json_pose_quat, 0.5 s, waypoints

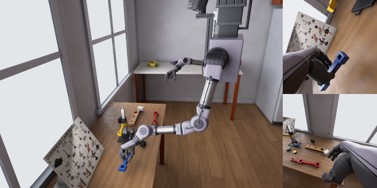R 460 -352 298, -8 46 -88, 99 17 0, 48, tips 15 16 124, 23 78 126, 5 79 125, -11 40 66, -27 38 59. L 474 514 67, -4 42 -91, -100 -9 0, 9, tips 15 -35 123, 22 -60 125, 5 -59 125, -12 -42 56, -27 -39 52. Base. Camera -44 1338 897, 40 -83 -38, -91 -41 -5
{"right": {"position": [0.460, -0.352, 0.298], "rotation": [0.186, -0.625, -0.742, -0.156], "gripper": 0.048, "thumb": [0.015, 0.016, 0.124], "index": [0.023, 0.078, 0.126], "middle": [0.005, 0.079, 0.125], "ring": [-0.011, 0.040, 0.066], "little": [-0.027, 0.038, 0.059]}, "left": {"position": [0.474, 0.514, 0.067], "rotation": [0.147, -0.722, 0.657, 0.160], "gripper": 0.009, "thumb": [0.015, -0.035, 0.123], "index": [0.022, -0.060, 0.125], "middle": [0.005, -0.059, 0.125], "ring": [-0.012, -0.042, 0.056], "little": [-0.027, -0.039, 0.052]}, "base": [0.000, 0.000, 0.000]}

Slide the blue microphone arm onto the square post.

{"right": {"position": [0.459, -0.352, 0.298], "thumb": [0.015, 0.015, 0.124], "index": [0.024, 0.078, 0.126]}, "left": {"position": [0.476, 0.519, 0.078], "rotation": [0.146, -0.723, 0.655, 0.160], "gripper": 0.000, "thumb": [0.021, -0.073, 0.102], "index": [0.020, -0.038, 0.115], "middle": [0.005, -0.040, 0.114], "ring": [-0.012, -0.043, 0.056], "little": [-0.027, -0.039, 0.051]}}
